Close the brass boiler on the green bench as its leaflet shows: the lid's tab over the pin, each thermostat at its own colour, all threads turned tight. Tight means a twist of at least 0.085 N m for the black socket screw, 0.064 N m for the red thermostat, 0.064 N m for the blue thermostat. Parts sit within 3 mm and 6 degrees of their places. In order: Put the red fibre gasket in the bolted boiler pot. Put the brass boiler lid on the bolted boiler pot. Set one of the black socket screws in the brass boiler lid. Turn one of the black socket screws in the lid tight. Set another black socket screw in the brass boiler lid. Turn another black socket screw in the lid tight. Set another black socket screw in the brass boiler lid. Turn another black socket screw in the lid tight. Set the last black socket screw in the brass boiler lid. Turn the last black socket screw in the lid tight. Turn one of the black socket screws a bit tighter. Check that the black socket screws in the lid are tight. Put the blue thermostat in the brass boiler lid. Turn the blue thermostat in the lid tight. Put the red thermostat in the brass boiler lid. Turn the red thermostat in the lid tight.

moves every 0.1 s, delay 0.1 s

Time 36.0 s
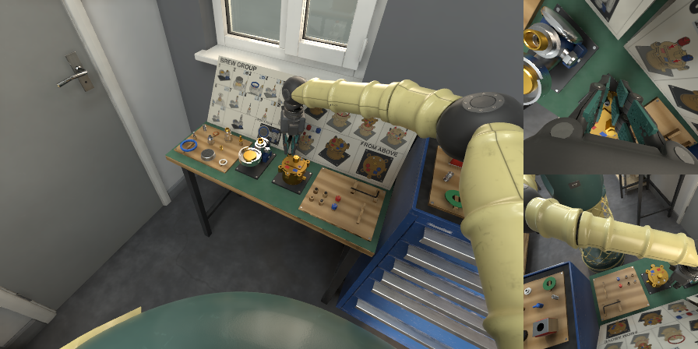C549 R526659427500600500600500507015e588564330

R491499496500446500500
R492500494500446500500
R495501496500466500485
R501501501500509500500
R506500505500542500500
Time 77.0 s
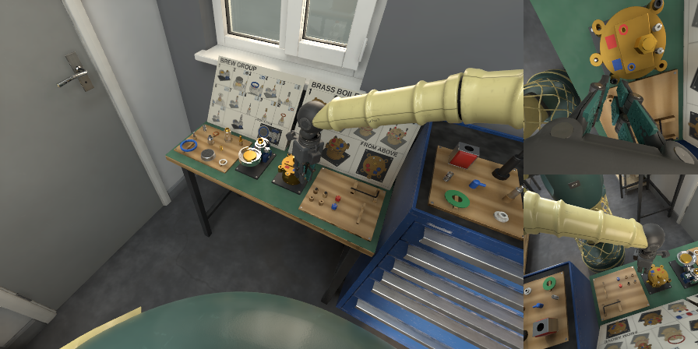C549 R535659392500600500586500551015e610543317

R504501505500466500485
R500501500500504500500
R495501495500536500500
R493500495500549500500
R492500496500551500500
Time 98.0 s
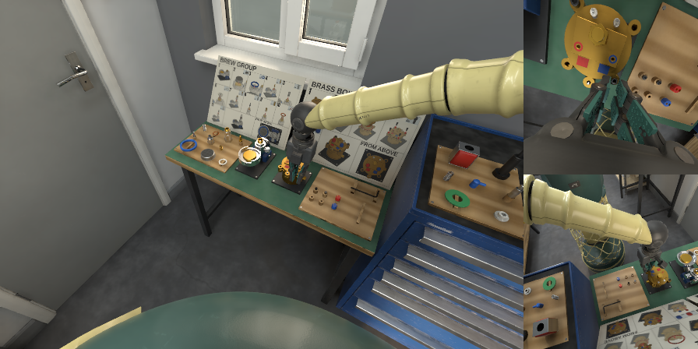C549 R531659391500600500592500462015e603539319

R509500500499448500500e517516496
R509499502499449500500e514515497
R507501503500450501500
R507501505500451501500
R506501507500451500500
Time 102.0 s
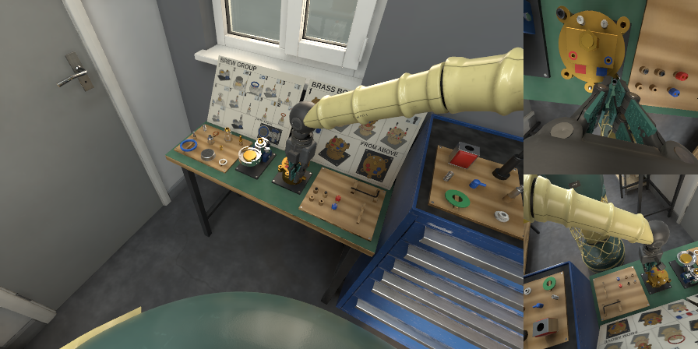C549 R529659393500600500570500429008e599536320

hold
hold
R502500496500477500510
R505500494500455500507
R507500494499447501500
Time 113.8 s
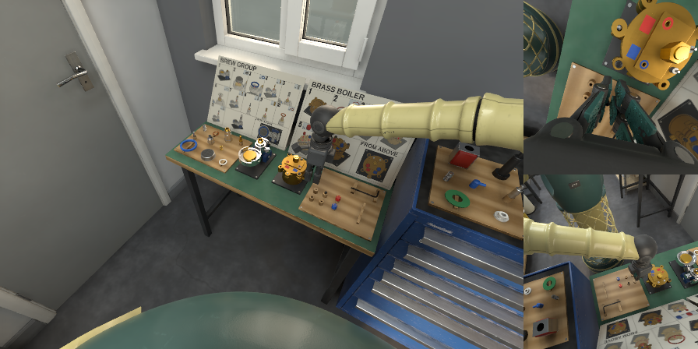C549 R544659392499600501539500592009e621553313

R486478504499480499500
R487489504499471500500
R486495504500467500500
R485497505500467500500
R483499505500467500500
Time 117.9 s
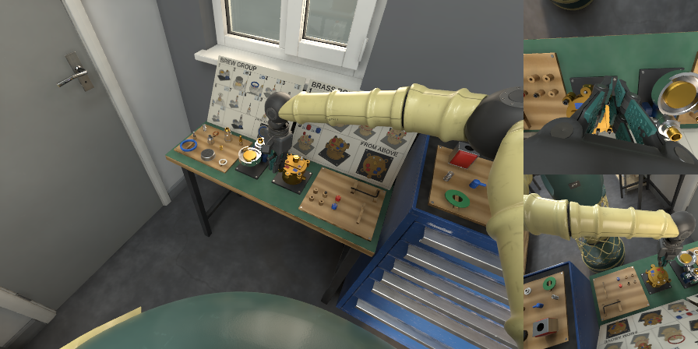C549 R512658403500600499443501582008e596560327

R496501509501554500500
R498500510501554500500
R500499510501554500500
R502498509501553500500e491487501
R502497506501536500500
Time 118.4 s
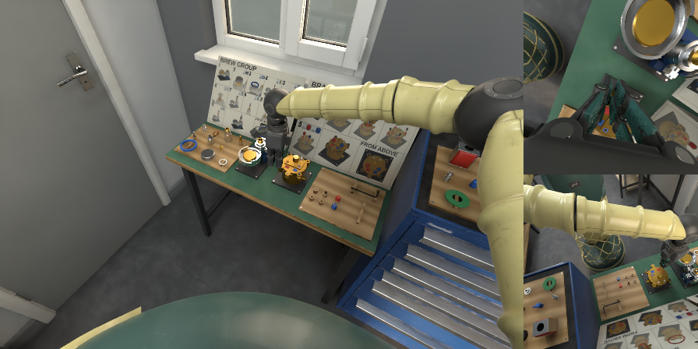C549 R512658407500600499540501592008e591557328

R500497503501514499500
R499497501
hold
R499497500500498500510
R498498498500482500507
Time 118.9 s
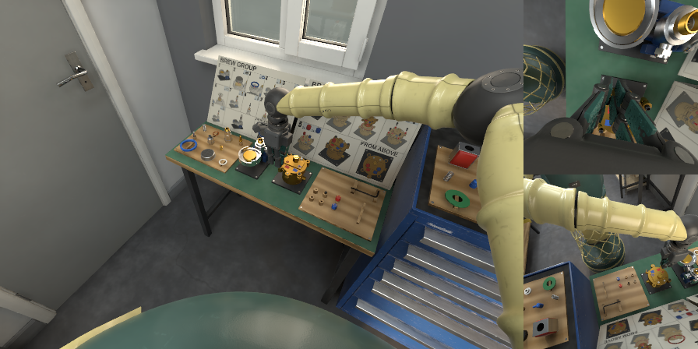C549 R513658408500600499559500581008e589554328

R497500493500460501500
R498502490500448501500
R500502490500446500500
R501500491500446500500
R502500490500446500500
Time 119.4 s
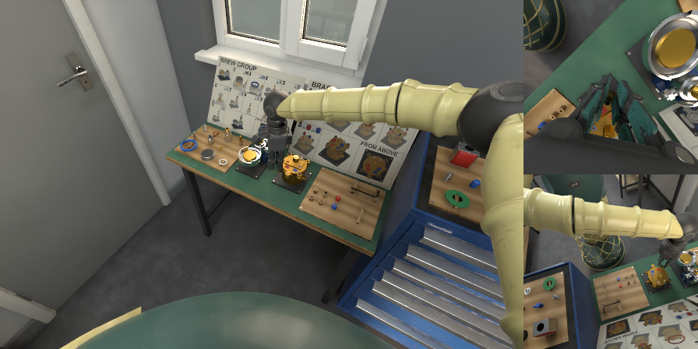C549 R512658405500600500483500599015e593558328

R504500491500447501500
R506500493500448501500
R508500495500448500500
R508500496499449500485
R503501498499476500500e500493499
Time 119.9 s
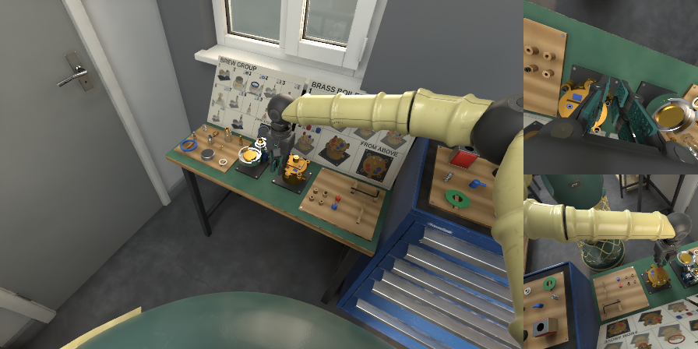C549 R515658401500600500408500539015e600562326

R497501501500517500500
R493501503500543499500
R493501505500551499500
R494501507500553500500
R495501508500554500500e487491503
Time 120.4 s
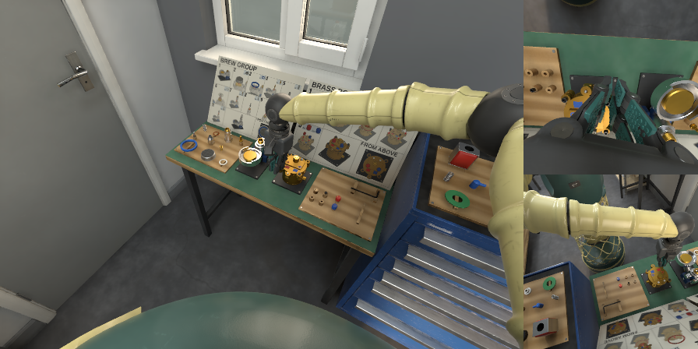C549 R513659402500600500436500577008e597559327

R497501509500554500500e486489503
R499501509501554499500e487490503
R501501509501555499500e489491502
R503501509500556499500e488490502
R504501506500542499510
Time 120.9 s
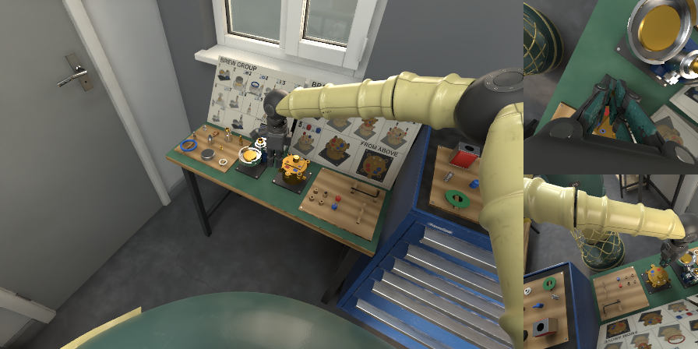C549 R512658407500600499532501595008e590554328

R501500499501500500507
R498500493501462500500
R498500491500447500500
R499499491500445500500
R501499490500446500500
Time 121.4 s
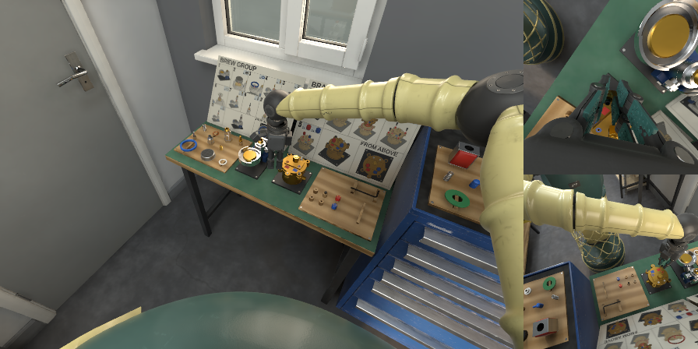C549 R512658405500600499499501600015e590555328

R503500490500447500500
R505500492500447501500
R506500493500447501500
R508500495500448500500e515515496
R508501496500452500485e511510497
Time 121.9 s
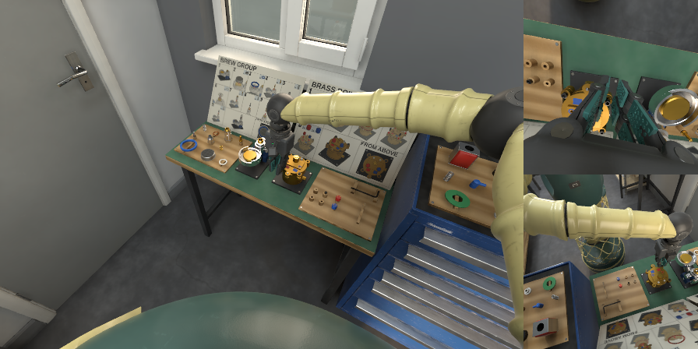C549 R514658401499600500415499553015e598560326

R502501499499484500500e498494500
R495500502500524500500
R492500504500547499500
R493500506500552499500
R494500507500553500500
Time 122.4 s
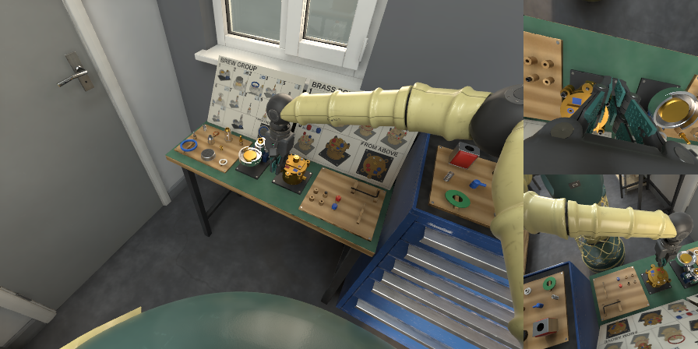C549 R513659401500600499425500566008e597559326

R496500508500553500500
R498501509501554499500
R500501509501555499500
R502500509501555500500e489489502
R504501509501555499500e488486501
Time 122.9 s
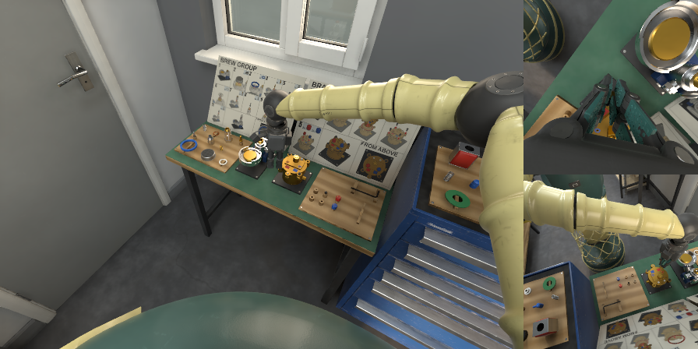C549 R512659406500600499517501599008e591555328

R503500505500534499510
R500500498500491499507
R498500492501457500500
R498499490501445501500
R500499490500445500500
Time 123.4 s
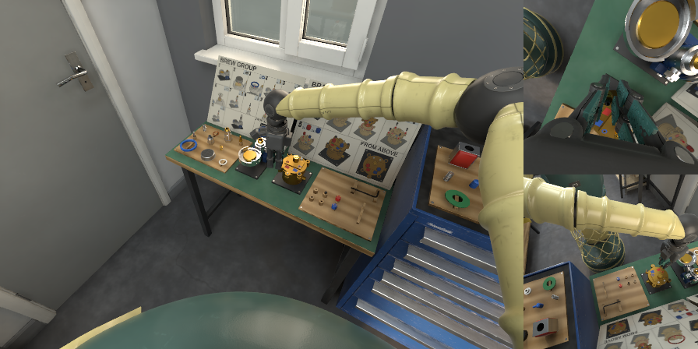C549 R512659406500600500516500599015e589554328

R501500491500446500500
R503501492500447500500
R506499492500447500500
R507499492499448500500
R507500495499449500500e515513495
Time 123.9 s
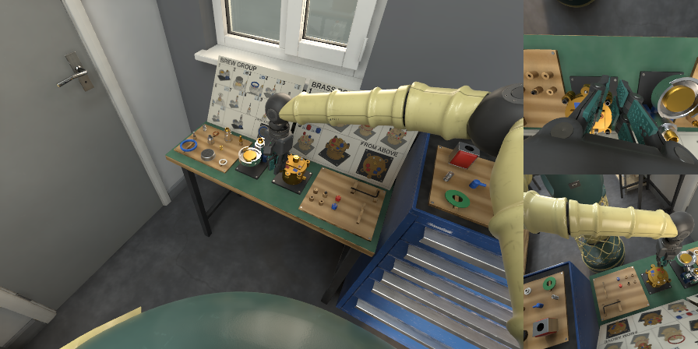C549 R514658401500600500424500565015e597558327

R506502497500456501485e510508497
R501502500500492500500e498494500
R495500502500530500500
R492500504500549499500
R493500506500552499500
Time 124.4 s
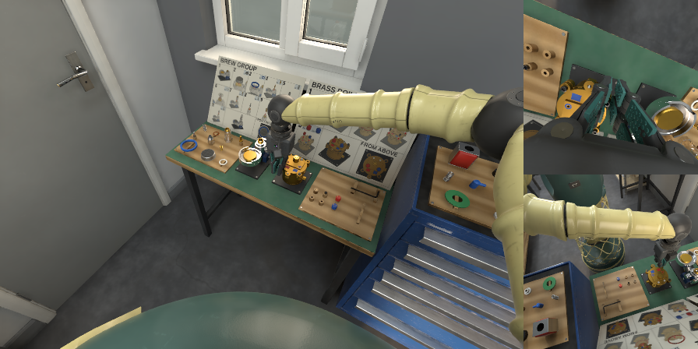C549 R514659401500600500415500553009e599560326

R494499507500553500500
R496499508500553500500
R498500509501553499500
R500500509501555499500e487488502
R502500509501555499500e487487502
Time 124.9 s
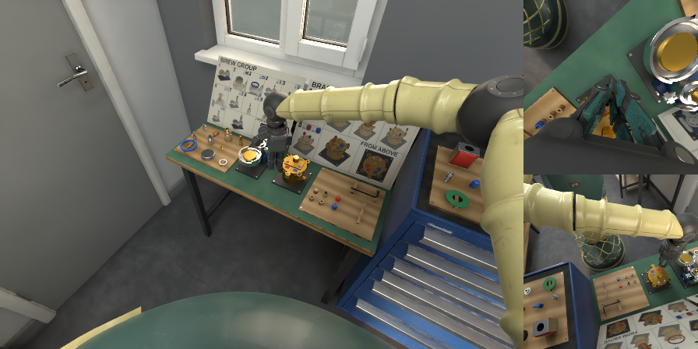C549 R511659405500600499500501600009e592556328

R504500509500555499500e489488501
R504499506501541499500
R502499502501518499500
R501499500
hold
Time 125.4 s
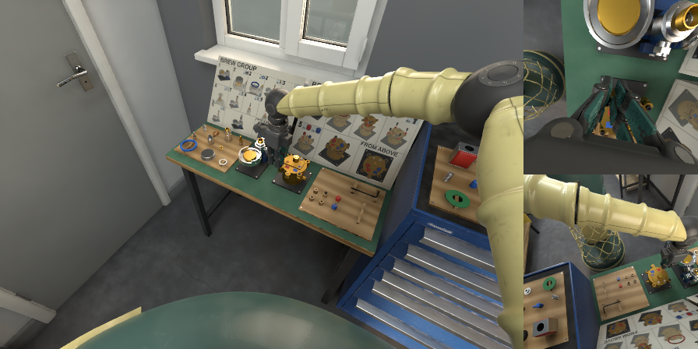C549 R513659409500600500563501577009e587551329

R501499499500500500510
R499499497500485500506
R497498494500462500500
R496499492500448500500
R498500491500445500500
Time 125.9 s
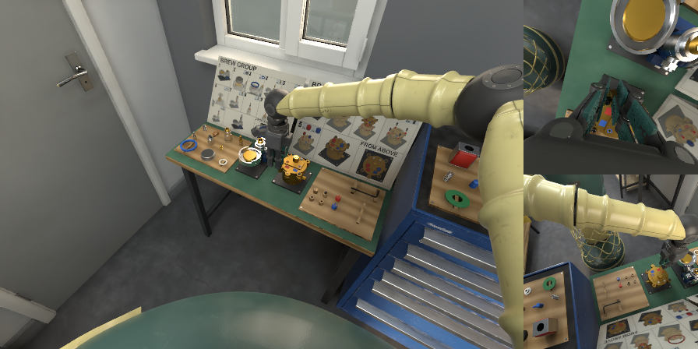C549 R512659407500600500532500595015e589553328

R500500490500446500500
R502500490500447500500
R504500491500447500500e513506496
R506499493500447500500
R506500493499447500500e515515496
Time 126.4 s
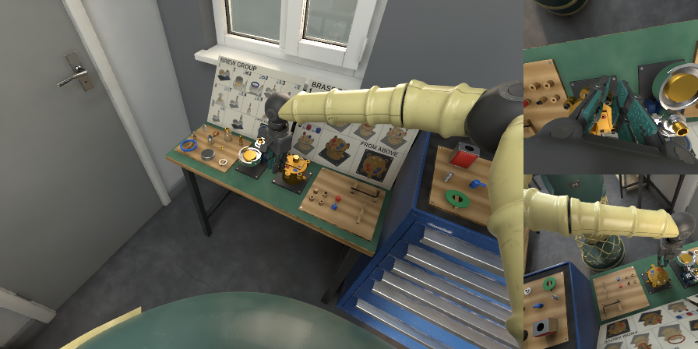C549 R513658402500600500436500577015e595557327

R508501495499448500500
R506502498499462500485e507503497
R499500500500501500500e497492500
R493500502500535500500e489489503
R492499504500549500500
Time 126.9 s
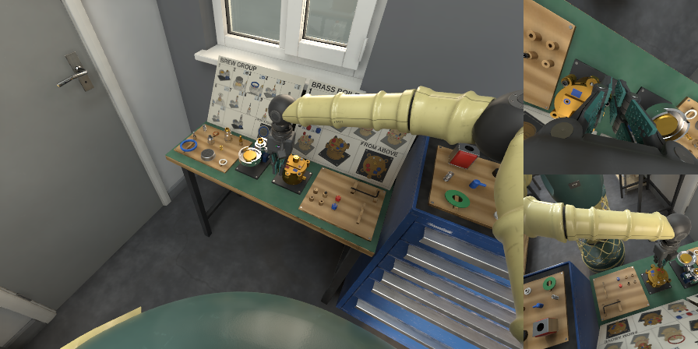C549 R515659401500600500408500540009e600561326

R493499506500553500500
R494500507500554499500
R496500508500553499500
R497499509501554500500
R499499510501555500500
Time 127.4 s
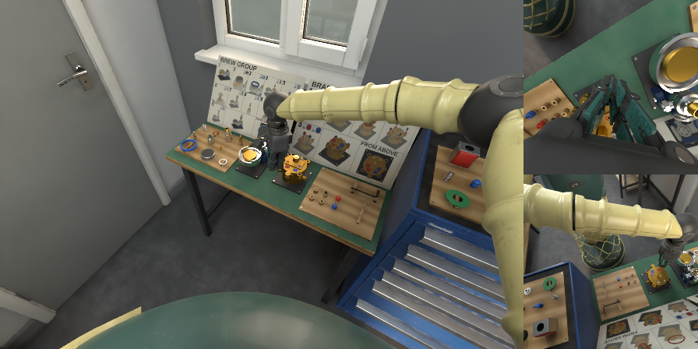C549 R512659405500600499483501599009e592556328

R501500510501555499500
R503500509501552499510e489487501
R501499503501517499506
R498498496501474500500
R497498490501450500500
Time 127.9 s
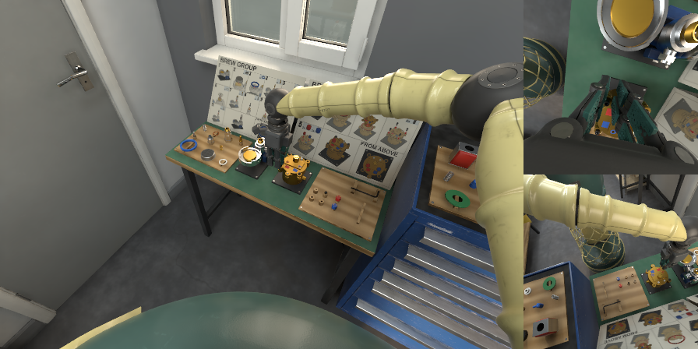C549 R512659408500600499546501589015e587552329

R499499490501444500500
R501500490500445500500
R502500491500447501500
R504500492500447501500
R506499493500447500500
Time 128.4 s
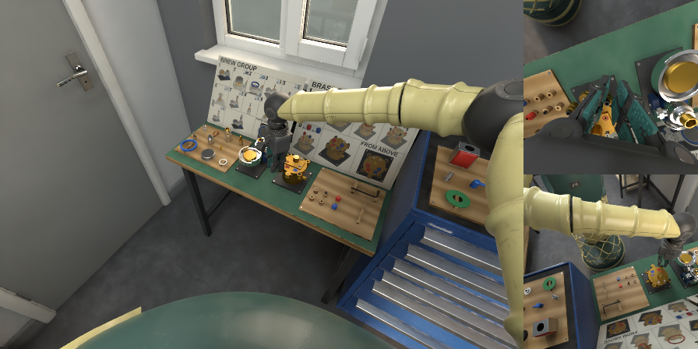C549 R512659403499600500449500586015e594557327

R507500493500448500500e515514496
R508501496500449500500
R506502498500469500485e505501498
R498500500499509500500e492488502
R492500503499539499500
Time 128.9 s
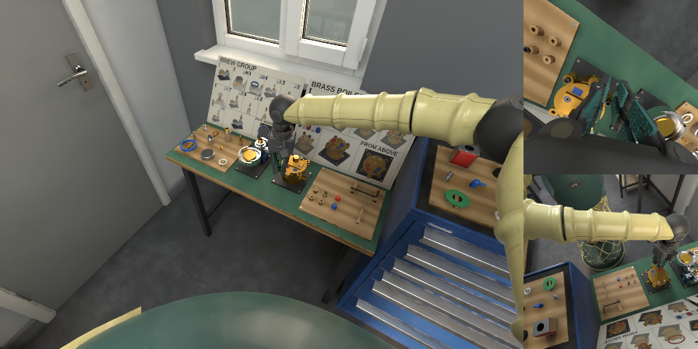C549 R515659400499600500404499529011e600561325

R492499505500551499500
R493499506501553500500
R495499507501553500500
R496499509501553500500
R498499509500554499500
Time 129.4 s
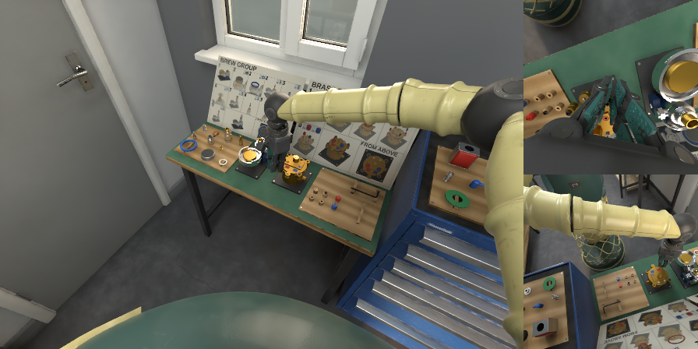C549 R512659404500600499467501595009e594557327

R500499510500555499500
R502499510501555499500e487487502
R503499508501548499510
R501499501501509499506
R498498495501467499500
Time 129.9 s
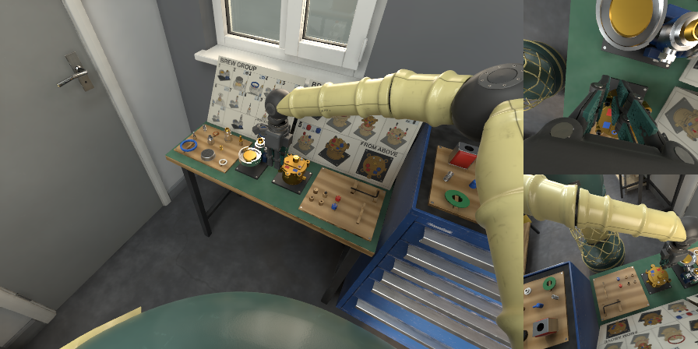C549 R512659408499600499555502584019e588553329

R498499491501448500500
R499499490501444501500
R501500490500445500500
R502500490500446500500
R504500492500447500500e511506497
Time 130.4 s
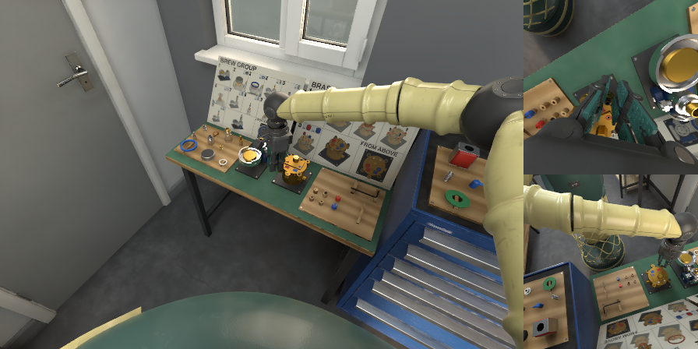C549 R512659403500600500463500593015e593556328

R506500493500447500500e514510496
R507500494499448500500e515516496
R509501496499450500485
R504501498500476500500e502497499
R496500501500517500500e492489502
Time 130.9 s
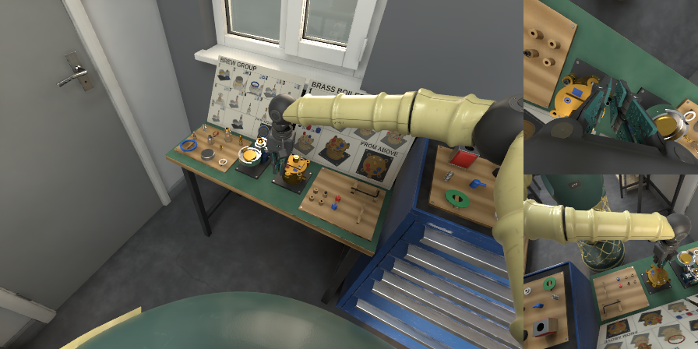C549 R515659400500600500403500526008e600562325

R492501503500544500500e487489504
R492501505500552499500
R493501506500553500500
R495501508500553500500
R496501509500553500500
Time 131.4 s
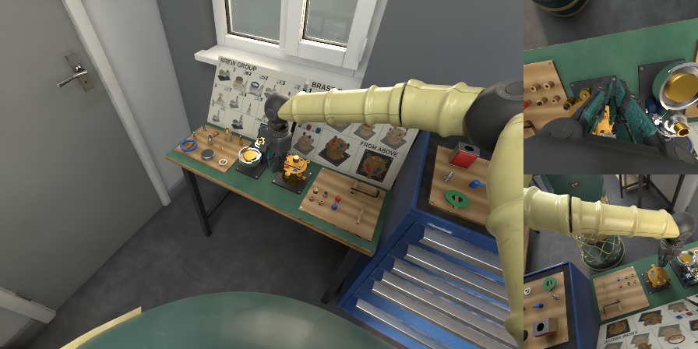C549 R512659403500600500453500588008e595557327

R498501509500554500500
R500501510501555500500
R502501509501555499500e488487501
R503501508501548499500e489488501
R502501504501527499500e494492500
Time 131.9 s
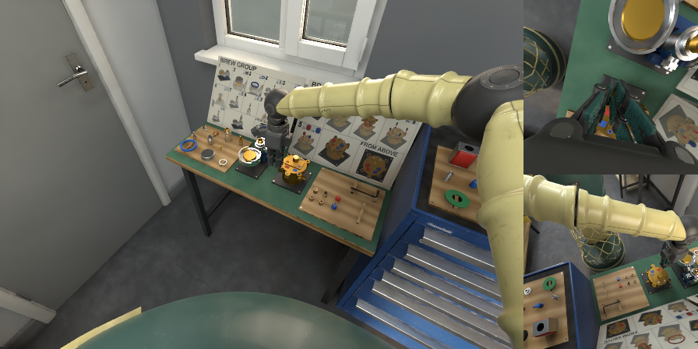C549 R512659408499600499551501586008e588553329

hold
R500501500501501500500
hold
R500501500500500500500
hold
hold
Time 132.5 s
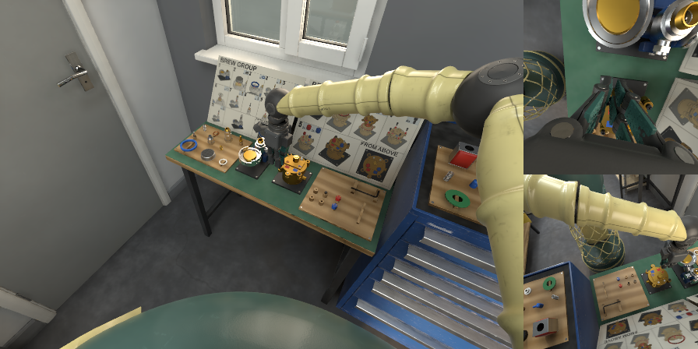C549 R513659409500600500564500577008e587551329

R497500497500476500510
R496499493500453500507
R497500490500444501500
R499500490500443501500
R502499491500445500500
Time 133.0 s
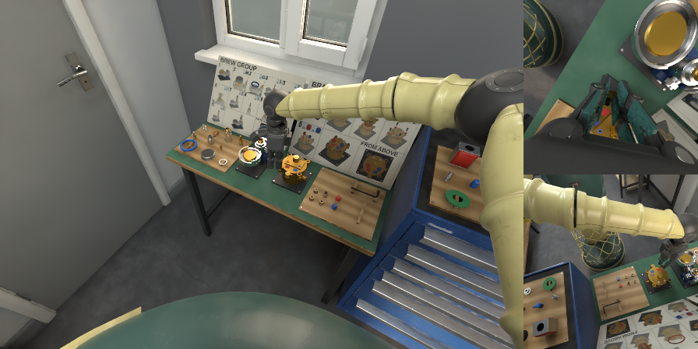C549 R512659405500600500503500600015e590554328

R503500491500447500500e512507497
R504500492499448500500e511507497
R506499493499448500500e513512497
R507500494500448501500e516515496
R508501496500449501485e514512496
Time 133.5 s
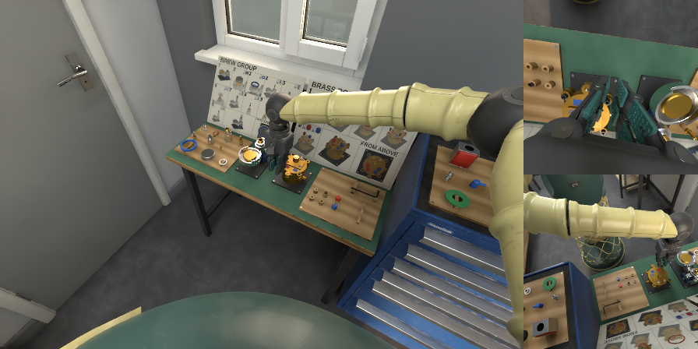C549 R514658401500600500417500556015e597559326

R504501498500476500500e502498499
R497501501500517500500e492489502
R493501503500543499500
R492501505500552499500
R493501507500553500500
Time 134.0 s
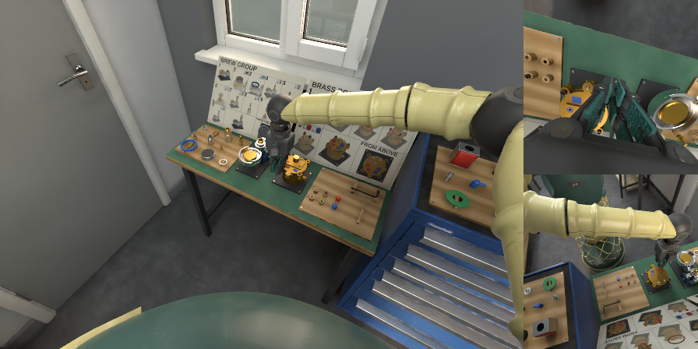C549 R514659402500600500422500563008e597558326

R495501508500553500500
R497501509500553500500
R499501509501554500500
R501501510501554500500
R503501510501555499500e487488502
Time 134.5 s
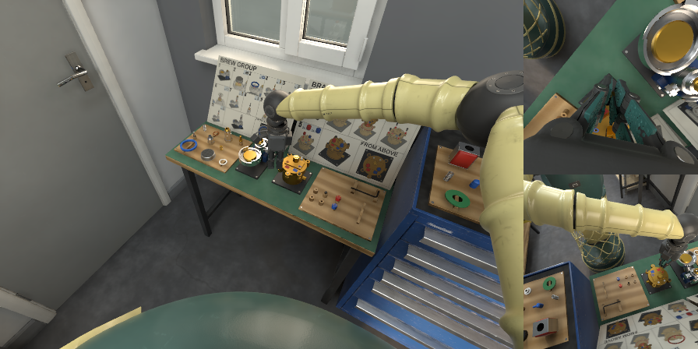C549 R512659406500600499512501599008e591555328

R503501507501542499510
R500500500501500499507
R498500494501462500500
R498499490500446500500
R499499490500444500500
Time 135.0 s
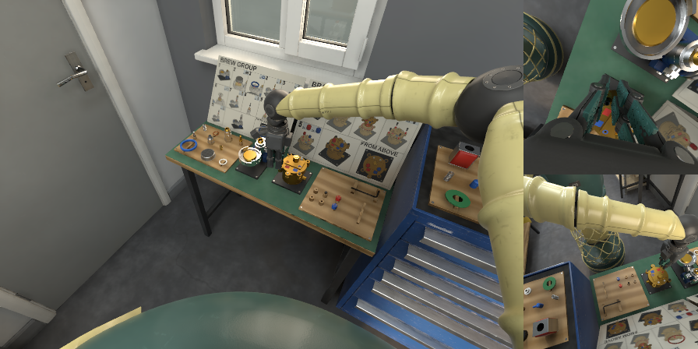C549 R512659406500600500520500598015e589553328

R501499491500446500500
R503500491500447501500e512506497
R505500492500448501500
R506499493500448500500e516515496
R507500494500448500500
